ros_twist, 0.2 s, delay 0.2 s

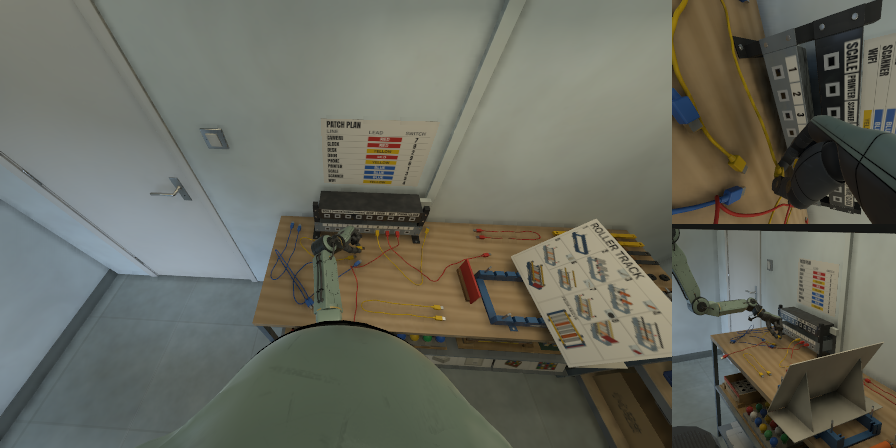R 681 -71 76, 2 -67 -74, 100 3 0, 1, tips 19 42 148, 23 70 150, 8 54 76, -13 51 67. Base. Head 2 51. Camera 106 3 944, 63 3 -78, 4 -100 0

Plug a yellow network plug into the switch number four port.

twist: {linear: {x: 0.000, y: 0.000, z: 0.000}, angular: {x: 0.00, y: 0.00, z: 0.00}}
gripper: {position: 0.000}
thumb: {thumb_x: 0.000, thumb_y: 0.000, thumb_z: 0.000}
index: {index_x: 0.000, index_y: 0.000, index_z: 0.000}
middle: {middle_x: 0.000, middle_y: 0.000, middle_z: 0.000}
ring: {ring_x: 0.000, ring_y: 0.000, ring_z: 0.000}
cmd_vel: {linear: {x: 0.000, y: 0.000}, angular: {z: 0.00}}
head: {pan: 0.00, tilt: 0.00}
